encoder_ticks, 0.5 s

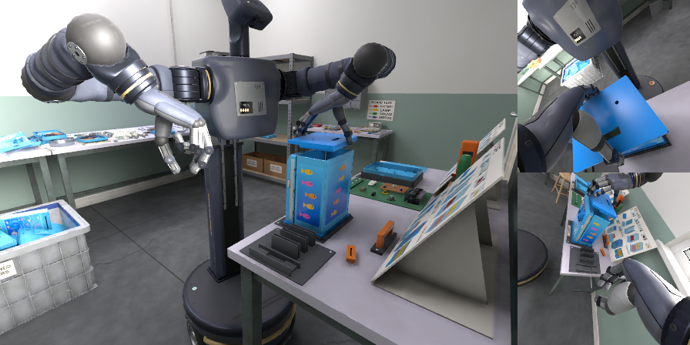R joints 91 80 -83 98 122 -77 -57, 461 -368 252, 0 0 -100, 28 96 0, 16, tips 15 32 124, 23 62 125, 6 63 125, -10 40 66, -21 39 59. L joints 102 21 -99 87 138 -92 -95, 424 40 251, -1 4 -100, 94 34 0, 96, tips 16 21 119, 21 -116 117, 4 -117 120, -12 -118 115, -29 -106 101. Torso joints 649. Base. Camera 914 -519 381, -79 54 -30, 57 82 -1
3089,2959,1101,3161,3434,1172,1400,16,15,32,124,23,62,125,6,63,125,-10,40,66,-21,39,59,3206,2289,926,3037,3615,997,963,96,16,21,119,21,-116,117,4,-117,120,-12,-118,115,-29,-106,101,649,0,0,2048

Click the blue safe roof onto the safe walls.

3089,2958,1101,3160,3435,1171,1400,16,15,31,124,23,62,125,6,63,125,-10,40,66,-21,39,59,3199,2266,922,3026,3606,981,925,96,13,-23,124,22,-93,124,4,-97,123,-12,-110,118,-29,-106,101,648,0,0,2048
